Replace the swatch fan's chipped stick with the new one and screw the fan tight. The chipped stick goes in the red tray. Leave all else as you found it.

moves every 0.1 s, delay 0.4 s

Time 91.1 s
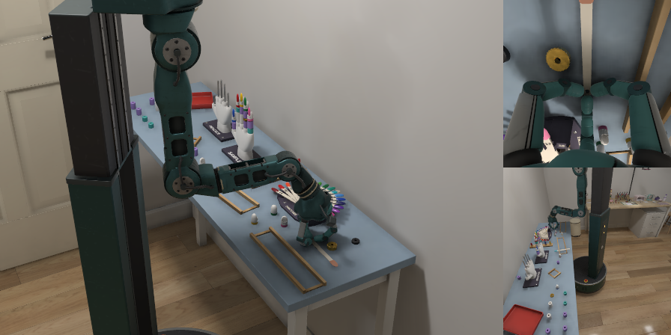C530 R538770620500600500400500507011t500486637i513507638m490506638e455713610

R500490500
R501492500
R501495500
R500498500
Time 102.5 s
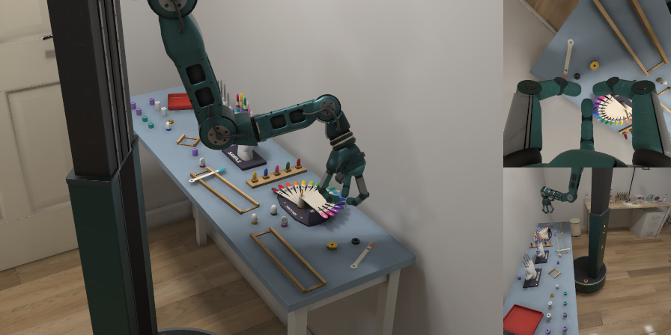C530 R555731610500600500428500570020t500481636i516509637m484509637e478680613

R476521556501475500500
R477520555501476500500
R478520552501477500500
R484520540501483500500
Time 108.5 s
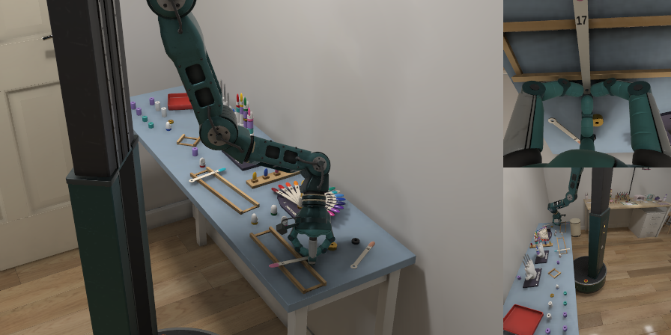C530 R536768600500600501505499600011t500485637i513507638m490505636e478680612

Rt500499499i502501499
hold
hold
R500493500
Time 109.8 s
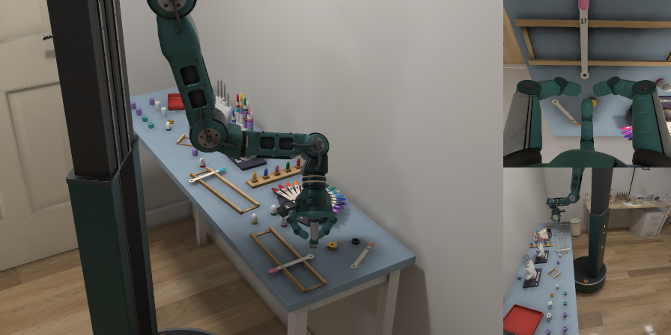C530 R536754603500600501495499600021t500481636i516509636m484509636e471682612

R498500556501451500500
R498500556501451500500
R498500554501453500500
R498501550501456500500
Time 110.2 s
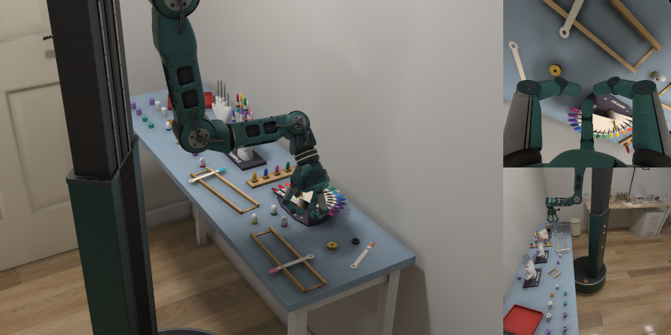C530 R535749624500600499436500577021t500481636i516509636m484509636e463683613

R499507538502467500500
R500512524502480500500
R500510511501491500500
R500504503501497500500
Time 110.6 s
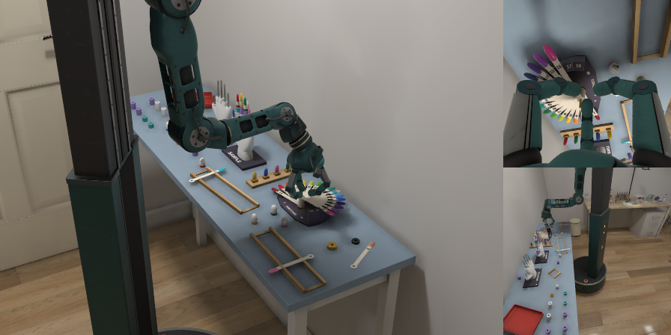C530 R533749648500600499401500515021t500481636i516509636m484509636e462683614

hold
hold
R499506500
R499512500
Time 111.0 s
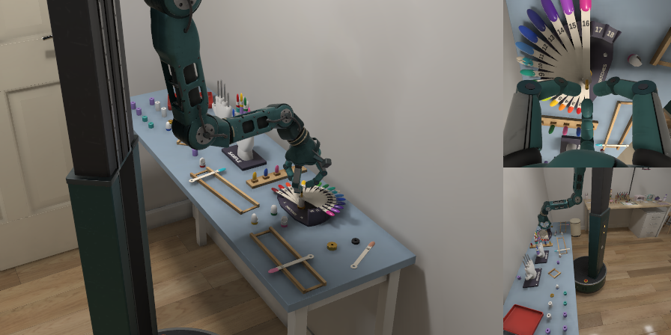C530 R532753659500600499402500481021t500481636i516509636m484509636e464682616

R500515500
R500515500
R500511500
R500506500
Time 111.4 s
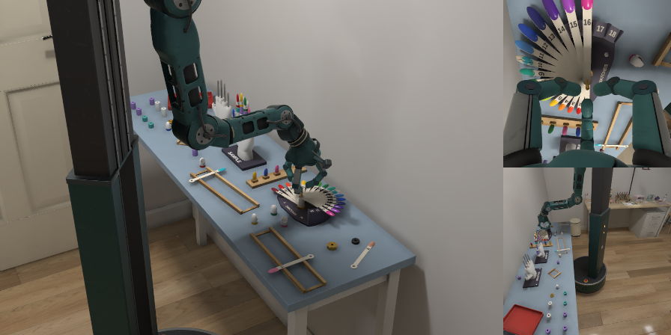C530 R532754659500600500402500480021t500481636i516509636m484509636e464682616

hold
hold
Rt500503500i498499500m502499500
Rt500505500i496497500m504498500
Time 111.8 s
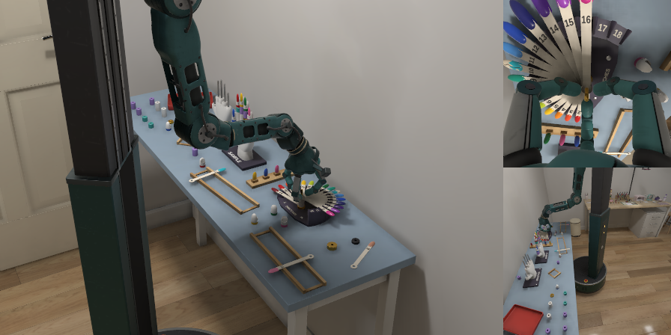C530 R532760659499600500402500480021t500481636i516509636m484509636e465682617

Rt500505500
Rt500505500i496497500m504497500
Rt500504500i496497500m504497500
Rt500499500i500500499m504497500
Rm504497500
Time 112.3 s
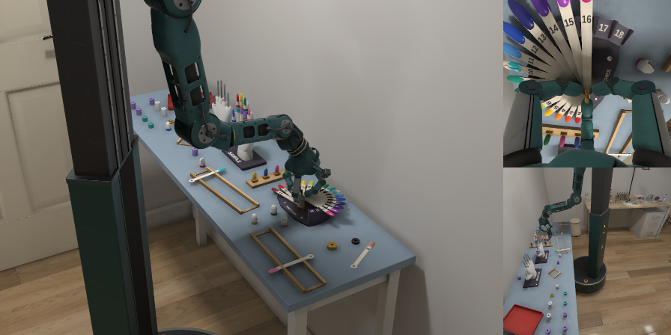C530 R532760659500600500402500480017t500484636i515509637m485508636e466682617

Rm504497500
Rm504497500
Rt500502499i498499499m501500499
hold
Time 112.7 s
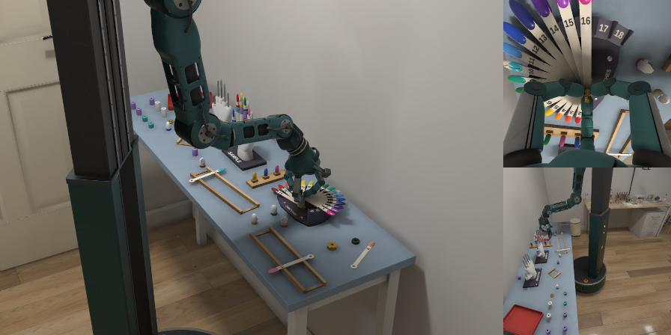C530 R532760659500600500402500480010t500486638i513507638m490506637e466682617

hold
hold
Rt500501500
Rt500499500i501501500m500500501
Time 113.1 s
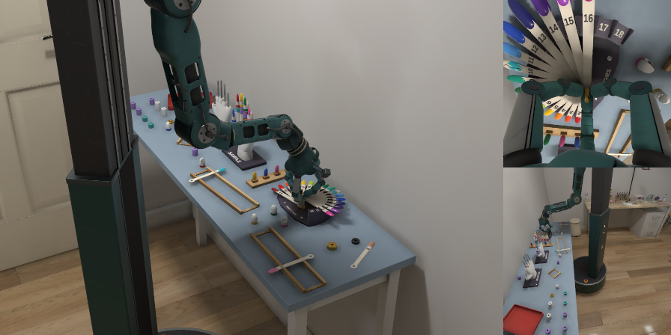C530 R532760659500600500402500480008t500485637i513507636m494504637e465682617

Rt500498500i502501500m499500500
Rt500497500i503502500m498501500
Rt500497500i503502500m498501500
Rt500496500i504502500m494503500
Rt500498500i502501501m492504500
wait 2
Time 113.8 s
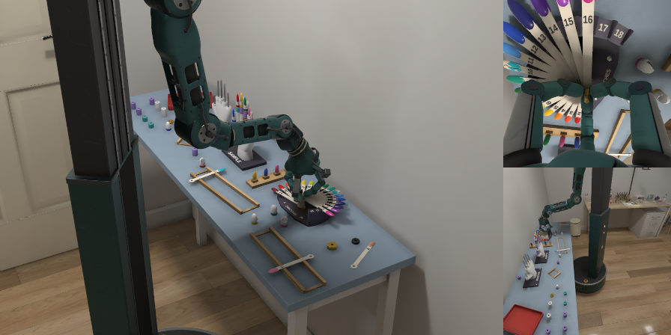C530 R532760659500600500402500480010t500484637i513507635m493504636e466682617

hold
R500501500
hold
hold
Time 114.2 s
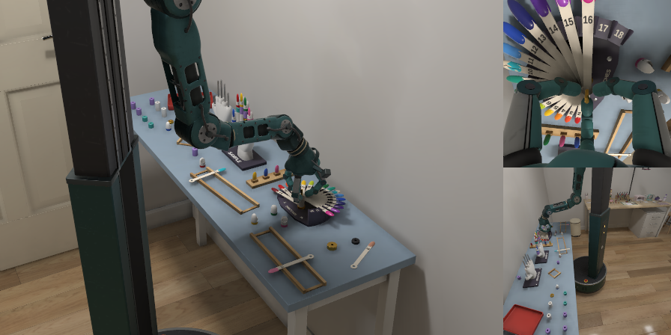C530 R532760659500600500402500480019t500481637i516509636m486508636e465682617

hold
Rt500505500i496498500m504498500
Rt500506500
Ri496498500m504498500
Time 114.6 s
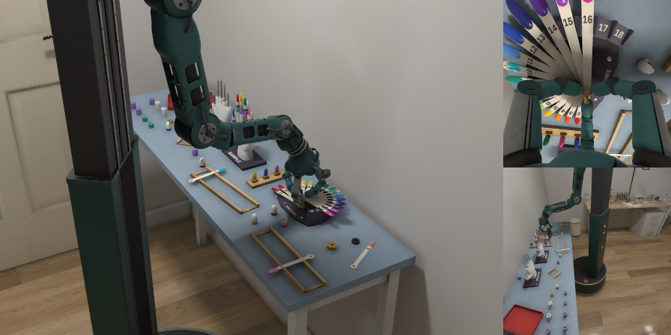C530 R532760659500600500402500480020t500481637i516509636m484509636e466682617

Rt500505500i496498500m504498500
Rt500499499i500500499m504498500
Rt500499499i500500499m504498500
R500501499m502499500
Rt500503499i497498499m501500499
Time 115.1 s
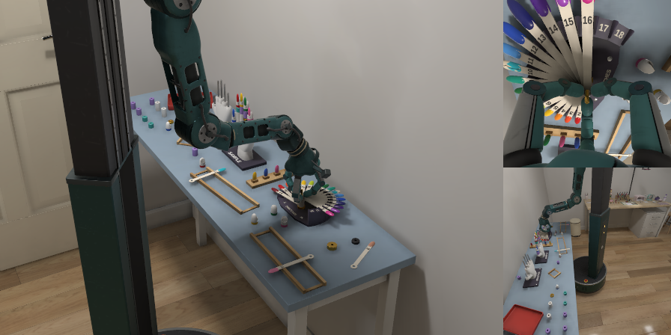C530 R532760659500600500402500480013t500486637i513508637m488507636e466682617

hold
R500500500
hold
hold
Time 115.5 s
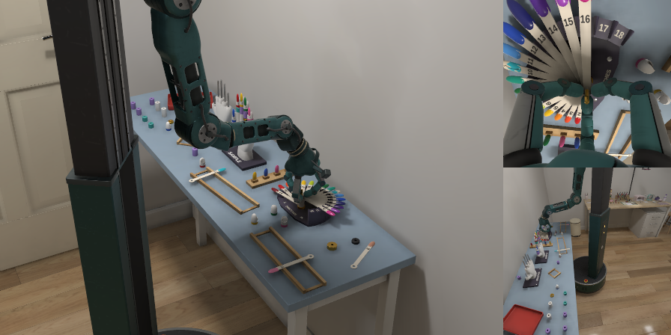C530 R532760659500600500402500480011t500485636i513508636m490506637e466682617

R500497500
R500494500
R500490500
R500487500
R500486500
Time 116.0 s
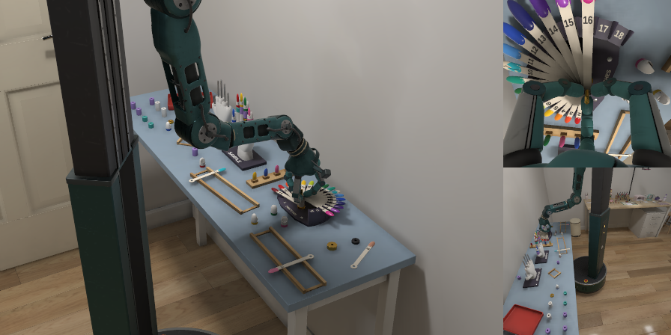C530 R532760659500600500402500480011t500486637i513508637m490506637e466682617

R500486500
R500487500
R500489500
R500493500
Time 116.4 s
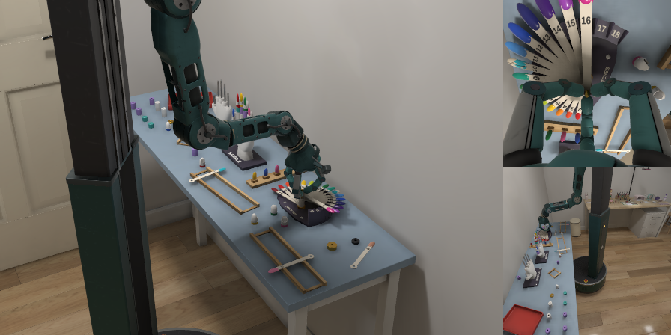C530 R532756659500600500402500481011t500486637i513507637m489506637e465682616

hold
hold
hold
R500498490500510500500
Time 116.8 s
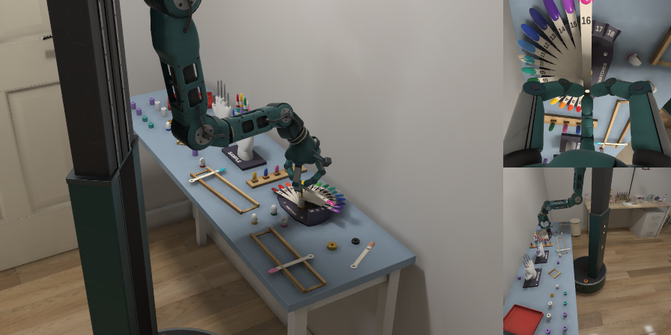C530 R532751659500600501402500480011t500486637i513507637m489506637e464683615

R499497479500521500500
R498498469500532500500
R498499461500540500500
R498500457499544500500
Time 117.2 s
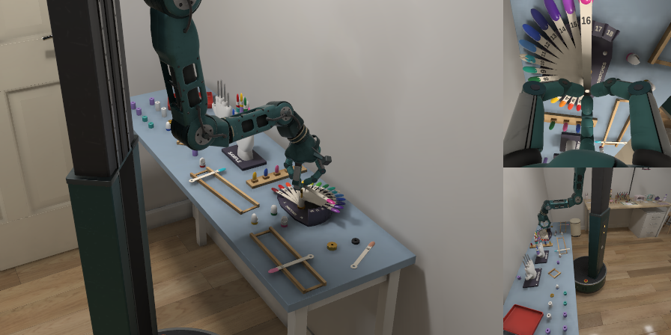C530 R532750659500600500402500482011t500486637i513507637m489506637e464683615

R498500456499546500500
R498500457499546500500
R498500456499546500500
R498501456499546501500
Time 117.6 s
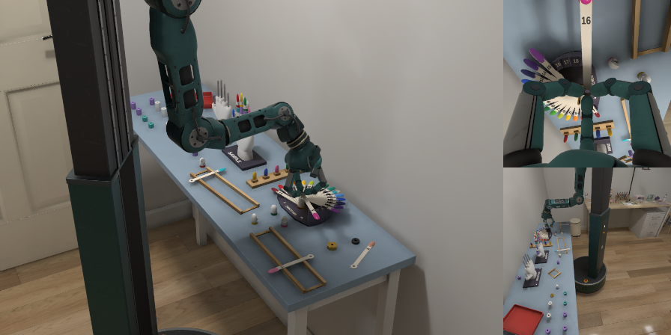C530 R532749647500600501403499525011t500486637i513507637m489506637e461683613

R498503457499545501500
R498513462500539501500
R498524469500532500500
R499532482499519500500
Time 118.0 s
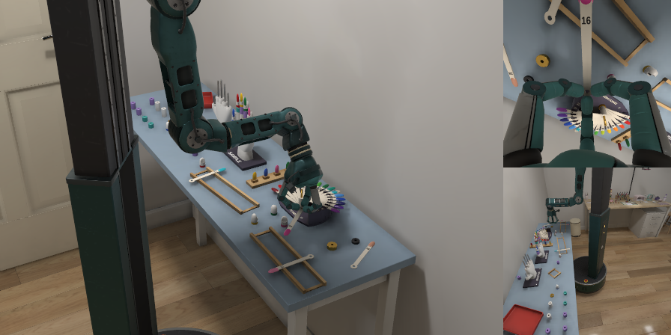C530 R531749625501600501448500586011t500486637i513507637m489506637e462683613

R500533494499507500500
R500526500
R500516501
R500509501
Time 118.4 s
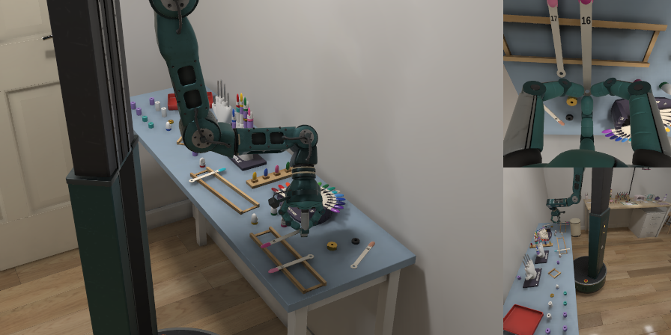C530 R531757610501600501500499600011t500486637i513507637m489506637e467682613

R500506500t500502499i498499498
Rt500501500i499500500m501500500
R500502500t500499500i501500500m499500500
Rt500498500i501501500m499501500
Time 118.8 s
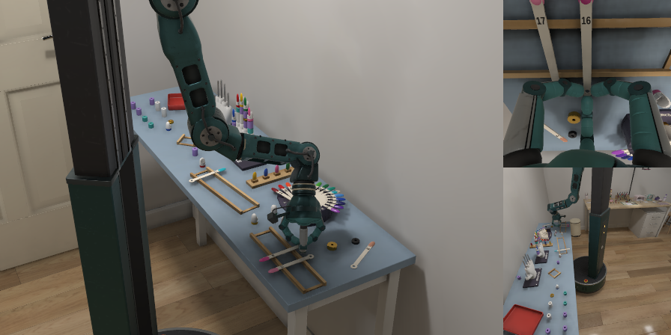C530 R531766609500600500502500600011t500486637i513507637m489506637e472682614

Rt500497500i502501500m498501500
Rt500496500i504502500m495503500
hold
Ri502501500
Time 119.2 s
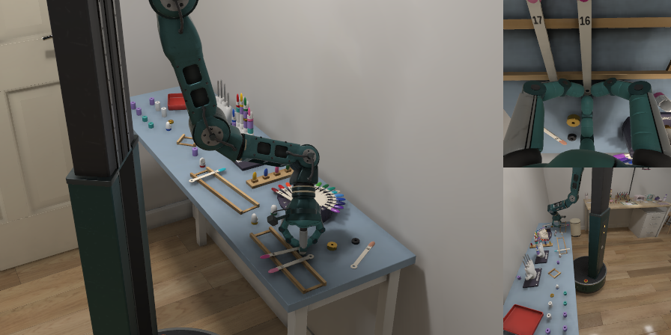C530 R531768609500600500502500600011t500486637i513508637m489506637e473681614

hold
Rt500500499i499500499
hold
hold
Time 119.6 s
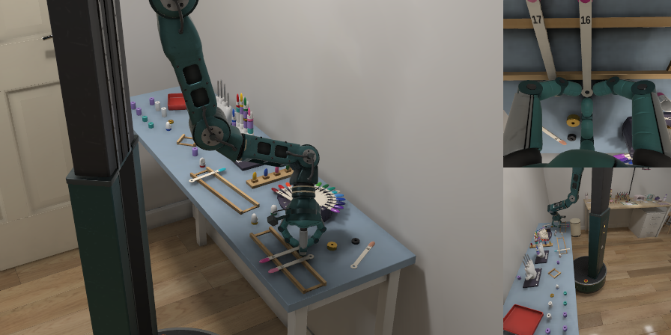C530 R531768610500600500502500600020t500482637i516510637m485509637e473681614

hold
R500493500
R500484500
R500473500
R500464503500496500500
R501465515500482501500
R502472529500467500500
